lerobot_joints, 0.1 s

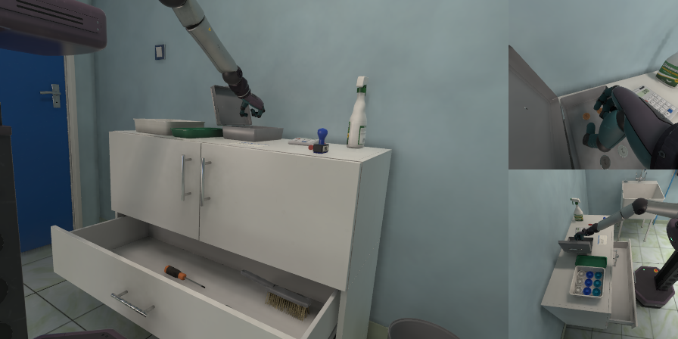R joints -2 82 -7 44 4 4 51, 867 10 942, 39 41 -83, 76 -64 4, 16, tips 17 25 106, 17 69 108, 6 44 74, -10 40 66, -22 39 60. Torso joints 845. Camera -266 -731 958, 83 52 -18, 54 -84 5
{"j1.pos": -1.6, "j2.pos": 82.5, "j3.pos": -6.9, "j4.pos": 43.5, "j5.pos": 3.8, "j6.pos": 3.7, "j7.pos": 51.4, "grip.pos": 17, "thumb_x.pos": 17.1, "thumb_y.pos": 25.1, "thumb_z.pos": 106.4, "index_x.pos": 17.1, "index_y.pos": 69.0, "index_z.pos": 108.4, "middle_x.pos": 6.2, "middle_y.pos": 43.6, "middle_z.pos": 74.2, "ring_x.pos": -10.2, "ring_y.pos": 40.2, "ring_z.pos": 65.9, "little_x.pos": -21.5, "little_y.pos": 39.4, "little_z.pos": 59.7, "t1.pos": 845.4}

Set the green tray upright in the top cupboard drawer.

{"j1.pos": -1.6, "j2.pos": 82.5, "j3.pos": -6.9, "j4.pos": 43.5, "j5.pos": 3.8, "j6.pos": 3.8, "j7.pos": 51.4, "grip.pos": 43, "thumb_x.pos": 18.1, "thumb_y.pos": 7.1, "thumb_z.pos": 123.4, "index_x.pos": 17.1, "index_y.pos": 91.0, "index_z.pos": 125.4, "middle_x.pos": 4.2, "middle_y.pos": 53.6, "middle_z.pos": 106.2, "ring_x.pos": -10.2, "ring_y.pos": 41.2, "ring_z.pos": 90.9, "little_x.pos": -19.5, "little_y.pos": 36.4, "little_z.pos": 72.7, "t1.pos": 845.4}
